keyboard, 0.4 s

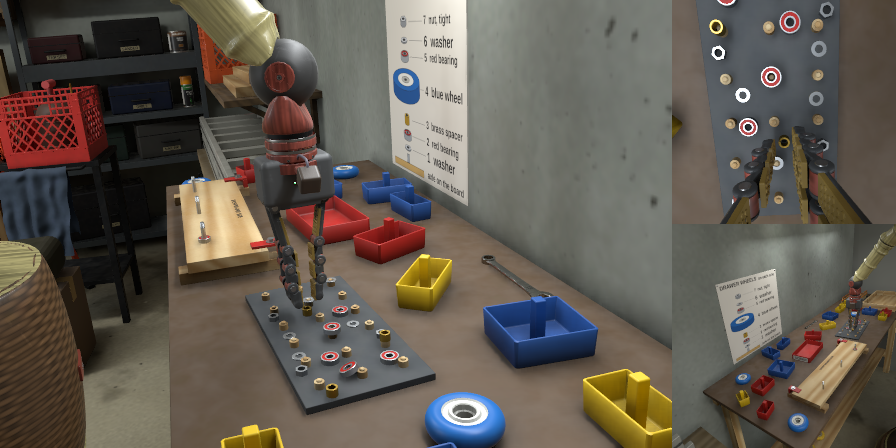R -66 337 763, 0 100 0, -94 0 -33, 18. Base. Camera 387, -2 31 95, 100 7 0

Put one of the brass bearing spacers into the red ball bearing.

> f15 w1
